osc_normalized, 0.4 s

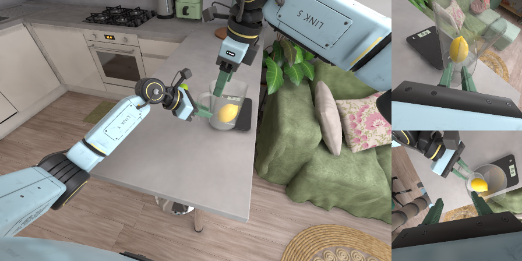R 511 69 277, 3 20 -98, 99 -14 1, 67. L 562 120 128, 46 -67 -58, -82 -57 1, 22. Camera 99 22 530, 66 19 -72, 28 -96 0

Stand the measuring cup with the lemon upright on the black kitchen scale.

[-0.319, -0.166, 0.060, 0.423, -0.054, -0.004, -0.22, 0.506, -0.171, -0.126, 0.007, 0.007, 0.339, 1.00]
